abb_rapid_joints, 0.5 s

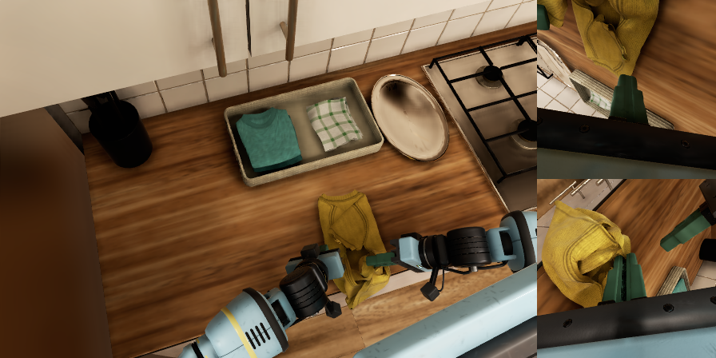R joints 150 39 -113 121 -78 31 100, 472 -16 1021, 25 67 -70, 25 65 71, 2. L joints 141 44 -101 119 -99 51 79, 529 80 1012, 46 -46 -76, 17 89 -43, 0. Torso joints 368. Base. Camera 325 279 1944, 40 -13 -91, -29 -96 1
T_ROB_R: MoveAbsJ [150.3,38.8,-112.7,120.8,-77.9,31.1,100.1], vmax, fine, tool0;
T_ROB_R: g_MoveTo 2.4;
T_ROB_L: MoveAbsJ [140.6,43.7,-101.4,119.0,-98.9,51.1,79.4], vmax, fine, tool0;
T_ROB_L: g_MoveTo 0.0;
Set_torso [368.3];
Set_base [0.0,0.0,0.0];

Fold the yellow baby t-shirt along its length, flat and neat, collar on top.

T_ROB_R: MoveAbsJ [150.2,38.9,-112.7,120.8,-77.9,31.0,100.0], vmax, fine, tool0;
T_ROB_R: g_MoveTo 0.0;
T_ROB_L: MoveAbsJ [136.7,31.9,-101.9,103.2,-100.6,48.3,76.6], vmax, fine, tool0;
Set_base [0.3,0.0,0.0];
